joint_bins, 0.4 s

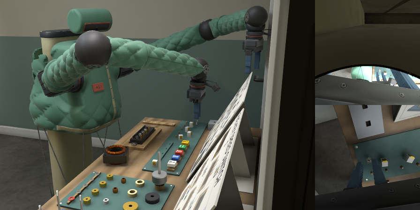R joints 115 27 -111 110 -72 75 -117, 689 2 42, 0 0 -100, 23 -97 0, 22. L joints 115 29 -99 78 -70 98 -131, 881 126 246, 0 0 -100, 0 -100 0, 110. Torso joints 486. Camera 1260 -1221 491, -51 81 -29, 85 53 -1

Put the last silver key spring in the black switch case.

128 128 128 128 128 128 128 51 128 128 128 128 128 128 128 255 128
